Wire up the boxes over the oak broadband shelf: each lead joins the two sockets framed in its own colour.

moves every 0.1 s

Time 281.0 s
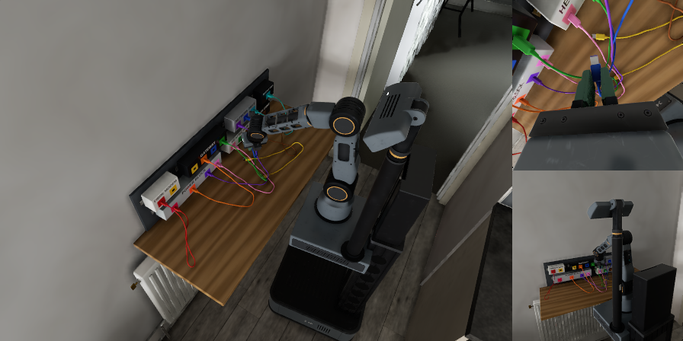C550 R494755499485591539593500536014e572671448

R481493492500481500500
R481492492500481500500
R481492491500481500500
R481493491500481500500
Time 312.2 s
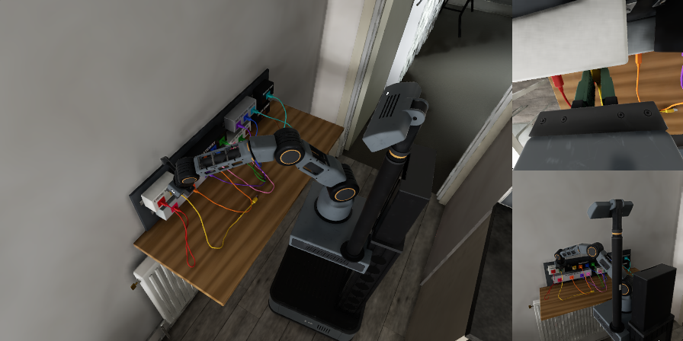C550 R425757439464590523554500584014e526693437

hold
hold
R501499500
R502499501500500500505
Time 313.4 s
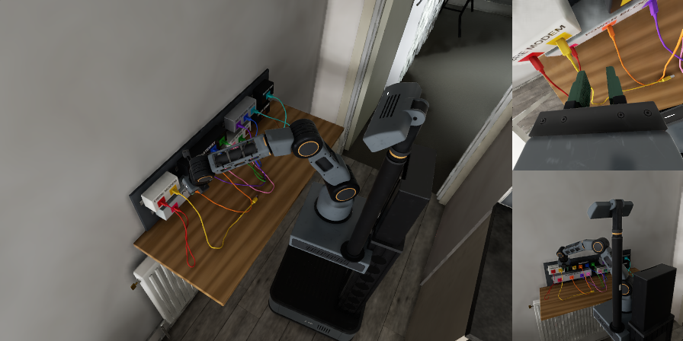C550 R444749439473591533577500564029e538683437

R529503509500519500500
R529505509500519500500
R529508509500519500500
R529509509500519500500
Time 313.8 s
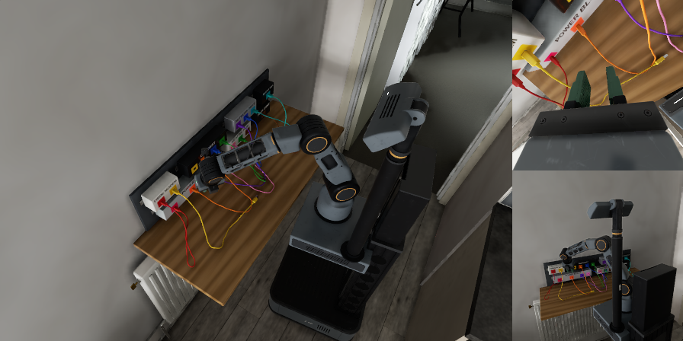C550 R456751442482590539591501541029e544680437

R528510509500518499500
R527511509500518499500
R527512508500519500500
R527512507500519500500
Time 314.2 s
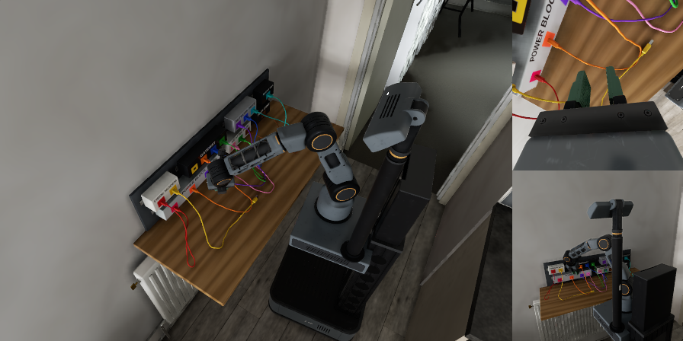C550 R468756446493590542599500515029e548678438

R527513507500519500500
R526514507499519500500
R526516507499519500500
R525517507500518500500
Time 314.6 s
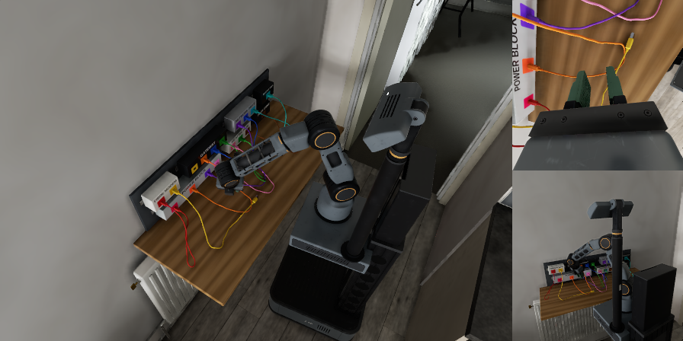C550 R479762449505591542599501488029e551677439

R523519506500518499500
R522520506500519499500
R521521506500519500500
R521521505500518500500
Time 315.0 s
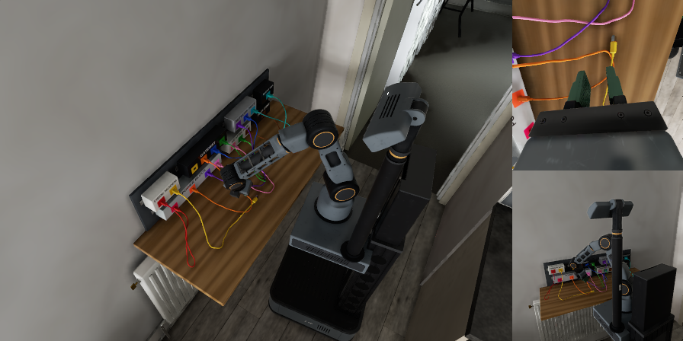C550 R488771451516591539592500462029e550677440

R520519504500517500500
R517517504500515500500
R515513503500511500500
R512510502500507500500
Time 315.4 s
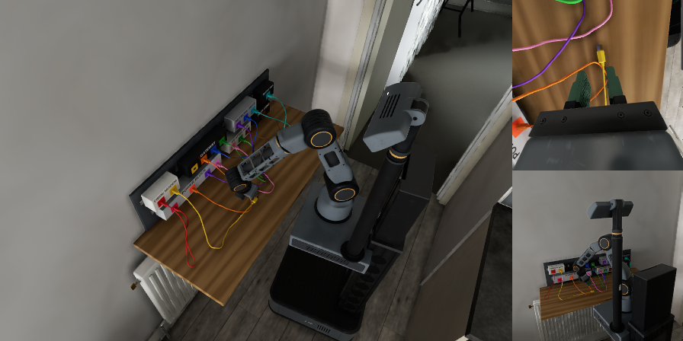C550 R495777452523591536583500445029e549677441

R508505501
hold
hold
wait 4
R502498504498500498497
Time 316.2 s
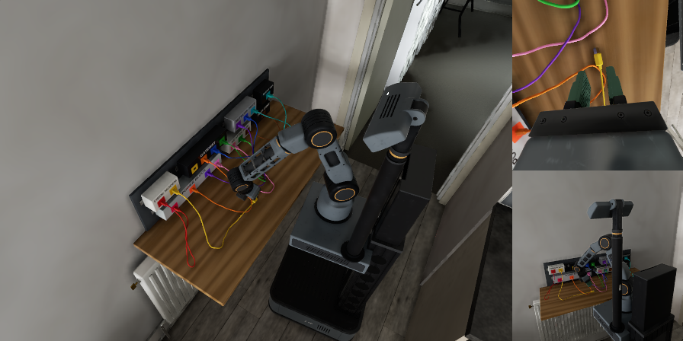C550 R496778453524591535583500444029e549677441

R504496507496499495500
R505496510495498493500
R506499511494497492500
R508503513493497491500
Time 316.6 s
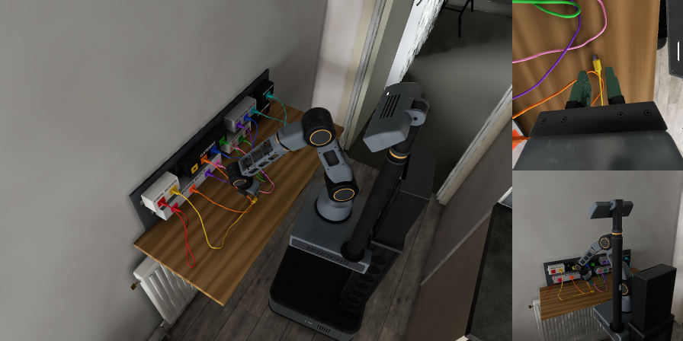C550 R498777456531590530584489446026e549677443

R508509514494497491500
R505519509496498493500
R502527504
R500530501
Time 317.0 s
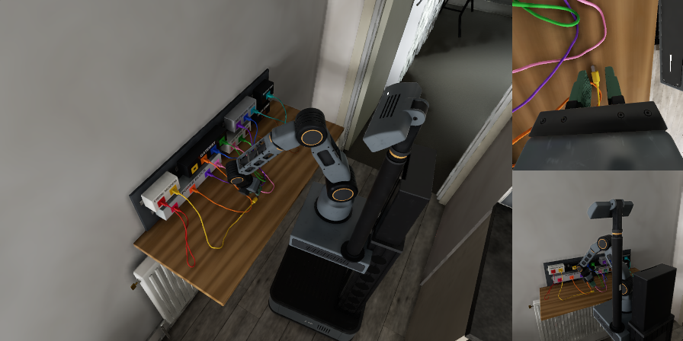C550 R501784460539589525584478450026e543680445

R500528500
R498523497
R496517494
R494509491
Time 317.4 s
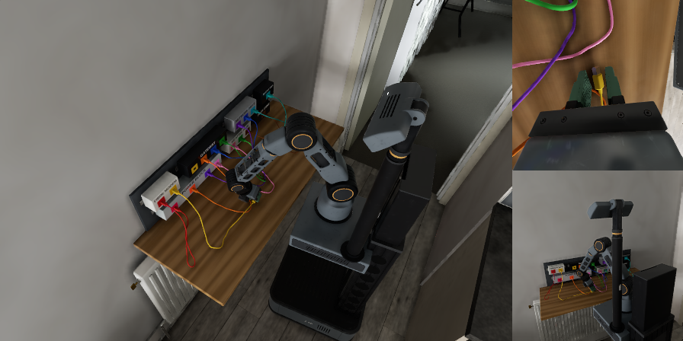C550 R500794459538589525583478449026e536684445

R495504490
R496502492
R498503496
R499502499
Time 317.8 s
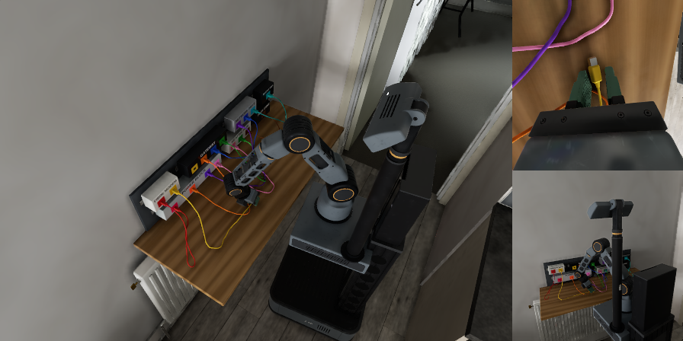C550 R498795456538589525583478449026e534686444

hold
R500501500499500500474
hold
hold
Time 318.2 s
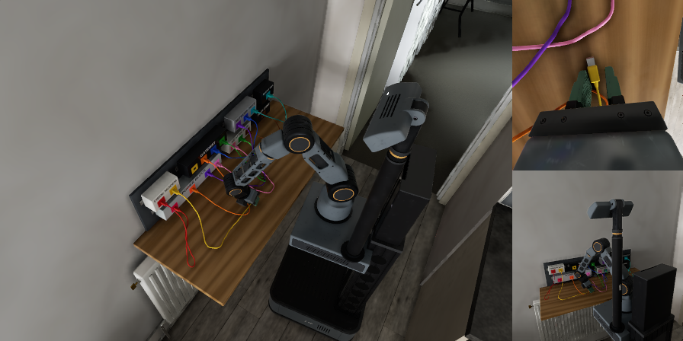C550 R498795456538589524584478450022e534686444

hold
hold
hold
hold
hold
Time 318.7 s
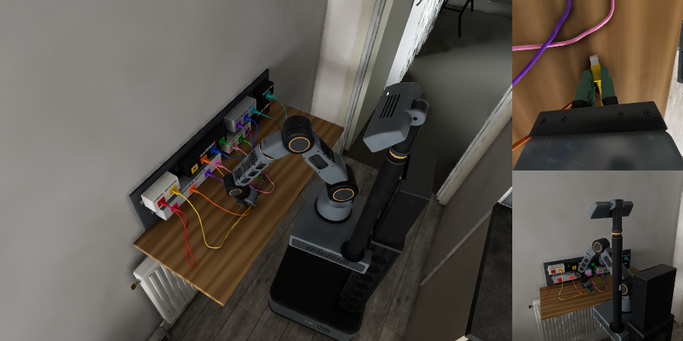C550 R498795456538589524584478450014e534686444

R500489500
R500478499500499499500
R499469497498495496500
R498466494497490492500
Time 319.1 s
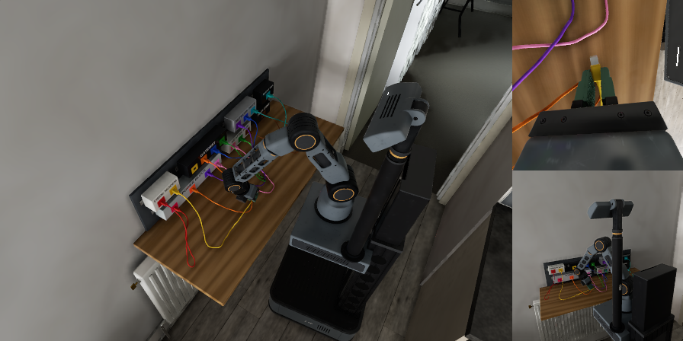C550 R498788455539589525584476452014e538683444

R496465492496486490500
R495465490496485489500
R493467487496484489500
R491471484497484488500
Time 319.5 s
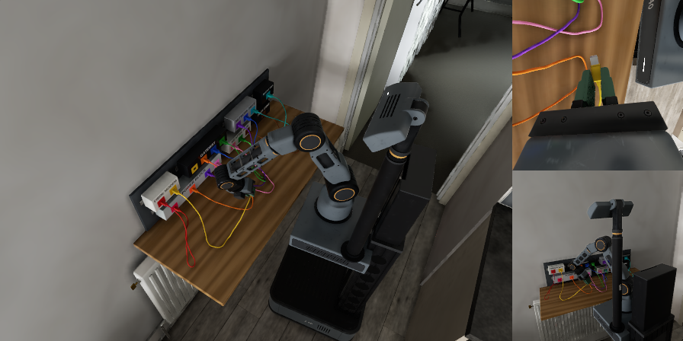C550 R495772450547583530588459475014e541681441

R488478479497485488500
R485488475498485488500
R484501473499485488500
R485512475500484488500
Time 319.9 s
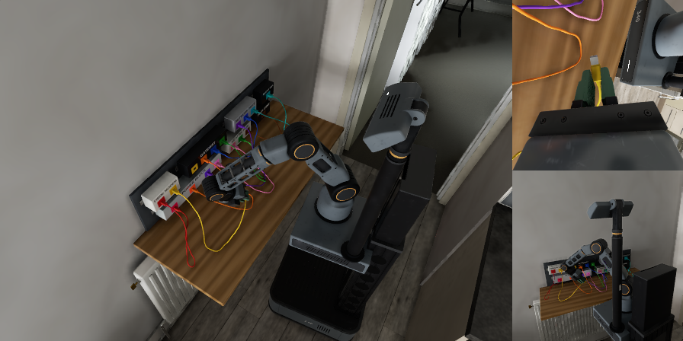C550 R489769440553575539582444495014e535685436

R488522480500484488500
R490527485500485488500
R492531489501485488500
R493532491502485489500
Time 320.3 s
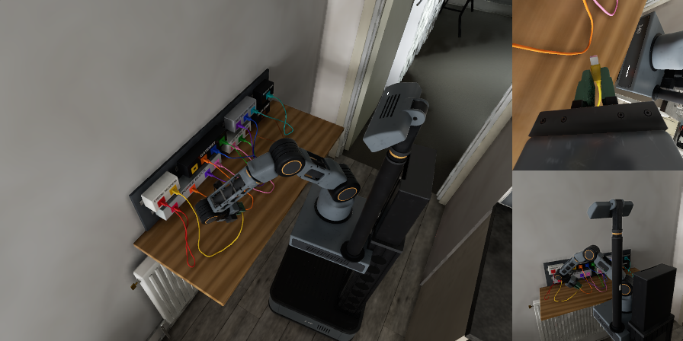C550 R485780434556565552570430512014e525696428

R495531494502485490500
R497527496502487491500
R498523498502490493500
R499518500502494496500
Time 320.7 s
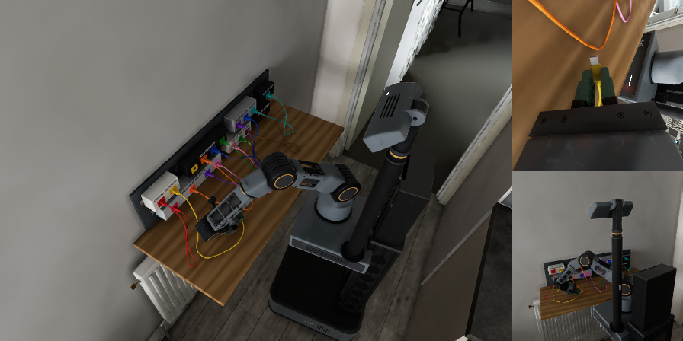C550 R484791433553556563559422520014e519706423

R499510501501497498500
hold
R500500500
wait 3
R500499500500500500510
hold
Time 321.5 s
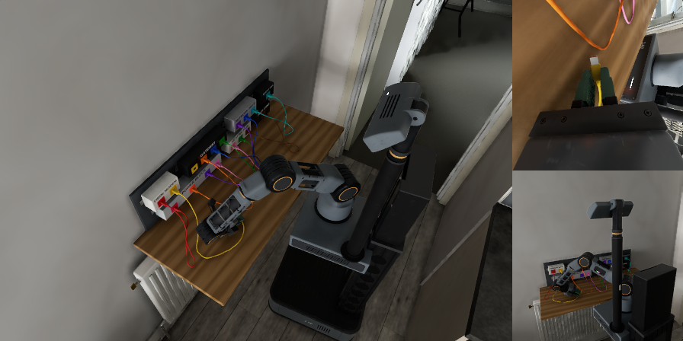C550 R484792433553555564558421521014e518708422

R500500500
hold
hold
hold
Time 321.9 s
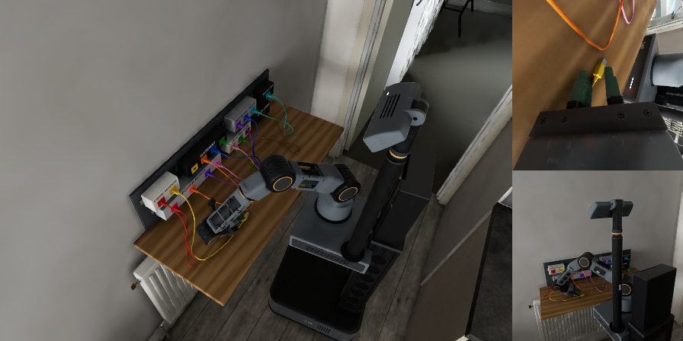C550 R484792433553555564558421521024e518708422

R500498500500500500505
R501489501
R501480501500500501500
R502479501498503506500
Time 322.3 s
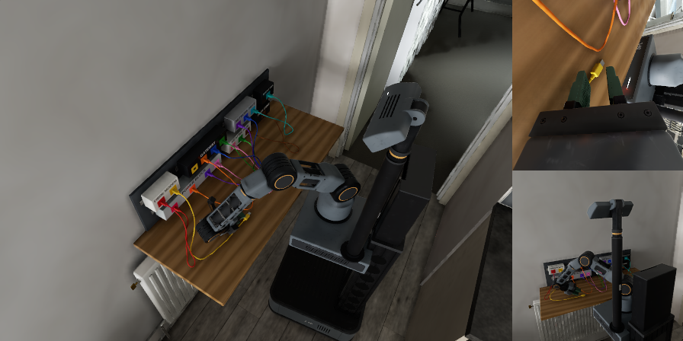C550 R484788433553556564558421521029e519705422

R501485500496506511500
R502492501495508515500
R502497501495508517500
R502499501496508517500
